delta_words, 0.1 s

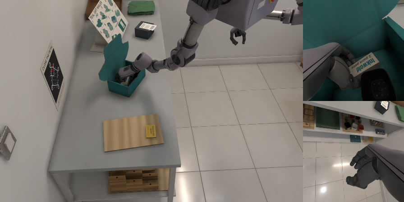R 521 911 1362, 35 91 -25, -74 43 53, 31, tips 15 24 124, 23 70 125, 5 69 125, -11 40 66, -27 38 59. L -183 1088 1219, -12 99 1, 99 12 -9, 46, tips 15 -15 124, 23 -76 125, 5 -76 125, -11 -40 64, -27 -38 58. Base. Camera 1110, -1 72 69, 100 2 0

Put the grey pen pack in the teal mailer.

R right 0 close 1t500499500i500500500m500500500r500500500l500500500 L right 1 up 9 near 1 tipaway 0 close 3t499500500i500496500m500497500r500500502l500500502 B500500500
